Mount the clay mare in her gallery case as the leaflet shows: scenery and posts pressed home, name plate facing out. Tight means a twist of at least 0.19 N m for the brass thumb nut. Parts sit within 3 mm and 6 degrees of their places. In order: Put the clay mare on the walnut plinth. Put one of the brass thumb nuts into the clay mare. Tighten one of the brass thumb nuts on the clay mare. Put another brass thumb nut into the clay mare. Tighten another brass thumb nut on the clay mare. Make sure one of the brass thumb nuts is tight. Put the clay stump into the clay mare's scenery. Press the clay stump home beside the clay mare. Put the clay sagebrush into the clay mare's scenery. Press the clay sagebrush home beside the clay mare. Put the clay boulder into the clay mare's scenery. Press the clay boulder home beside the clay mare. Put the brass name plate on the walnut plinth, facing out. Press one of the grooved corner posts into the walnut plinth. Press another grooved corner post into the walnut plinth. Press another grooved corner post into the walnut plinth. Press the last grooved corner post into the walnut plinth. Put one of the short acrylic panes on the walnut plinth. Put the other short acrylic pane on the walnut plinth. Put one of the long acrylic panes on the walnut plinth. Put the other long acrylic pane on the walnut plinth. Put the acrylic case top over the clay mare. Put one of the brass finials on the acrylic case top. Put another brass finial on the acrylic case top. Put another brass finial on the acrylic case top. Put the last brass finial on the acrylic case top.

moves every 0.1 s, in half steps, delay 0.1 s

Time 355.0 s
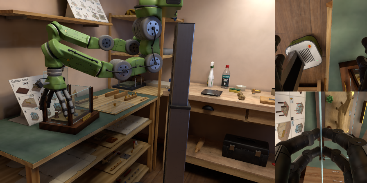C513 R380557588501600500596499474000t518494645i518507645m482507646r482494646e453509610 L417576480501600500413500549126t518574647i518426647m482426647r482574647e482535516

R504572503
R504570503
R505570502
R505566502
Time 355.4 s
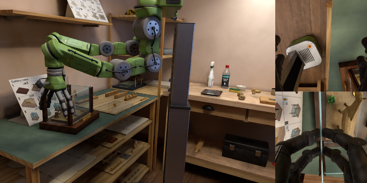C513 R380572588501600500596499474000t518494645i518507645m482507646r482494646e454517610 L417576480501600500413500549126t518574647i518426647m482426647r482574647e482535516

R503558501
R501540502
R504524503t500515492i500477487m500477486r500521488
R505510502t500505498i500492497m500492497r500508497
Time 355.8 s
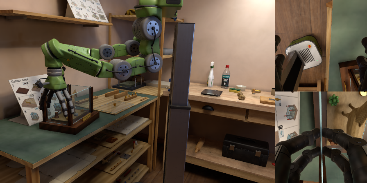C513 R380581588501600500596499474000t518494645i518507645m482507646r482494646e454521610 L417576480501600500413500549126t518574647i518426647m482426647r482574647e483535516

Rt500499500i500501500m500501500r500499500
Rt500499500i500501500m500501500r500499500
R504498503t500499499i500501499m500501499r500499499
Rt500498499i500502499m500502499r500498499
hold
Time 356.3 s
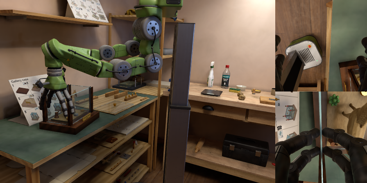C513 R380583588501600500596499474002t518491645i518509646m482509646r482491646e454522610 L417576480501600500413500549126t518574647i518426647m482426647r482574647e482535516

hold
Rt500499501i500501501m500502501r500498501
Rt500498501i500502501m500502501r500497501
hold
